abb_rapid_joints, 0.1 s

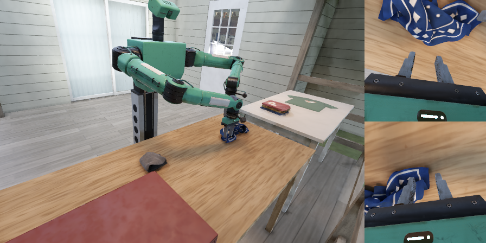R joints 77 -8 -100 64 -98 76 -101, 572 176 856, 0 2 -100, -7 -100 -2, 40. L joints 82 64 -97 124 -102 80 73, 458 296 931, 1 0 -100, 20 -98 0, 41. Torso joints 681. Base. Camera 1084 -690 1391, -66 61 -44, 65 75 7
T_ROB_R: MoveAbsJ [77.0,-8.4,-99.6,64.1,-98.3,76.2,-101.4], vmax, fine, tool0;
T_ROB_R: g_MoveTo 40.3;
T_ROB_L: MoveAbsJ [81.7,64.4,-97.3,124.1,-102.1,79.7,72.7], vmax, fine, tool0;
T_ROB_L: g_MoveTo 41.1;
Set_torso [680.9];
Set_base [0.0,0.0,0.0];

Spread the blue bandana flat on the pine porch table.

T_ROB_R: MoveAbsJ [77.0,-8.5,-99.6,63.8,-98.2,76.4,-101.6], vmax, fine, tool0;
T_ROB_L: MoveAbsJ [79.7,64.0,-98.9,123.5,-104.9,76.9,95.7], vmax, fine, tool0;
